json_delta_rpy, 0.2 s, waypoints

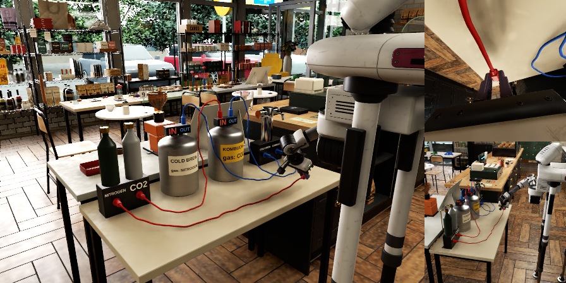R 566 -321 56, 5 -62 -78, 100 -1 7, 16. Base. Camera -198 815 614, 75 -60 -29, -63 -78 -1

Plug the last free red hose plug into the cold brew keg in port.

{"arm": {"position": {"x": 12.4, "y": 39.4, "z": 48.3}, "rotation": {"roll": 3.6, "pitch": -8.0, "yaw": 1.8}, "grip": 0.00}, "base": {"forward": -0.1, "left": 0.0, "turn_left": 0.0}}
